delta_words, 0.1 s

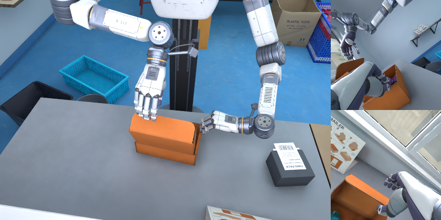R -38 552 511, -4 99 -12, -27 -13 -96, 58, tips 15 10 124, 21 83 126, 4 83 125, -13 84 122, -28 86 110. L 145 752 602, -62 76 17, 74 64 -20, 0, tips 15 -41 124, 21 -49 125, 4 -49 125, -13 -51 122, -28 -53 109. Base. Camera 1608, -1 74 68, 100 1 0

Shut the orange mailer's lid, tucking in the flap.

R right 3 down 2 near 45 tipnear 1 open 1t500500500i500500500m500499500r500499500l500499500 L left 1 tipaway 0t501492498i500503499m500501500r500500500l500500500 B500500500
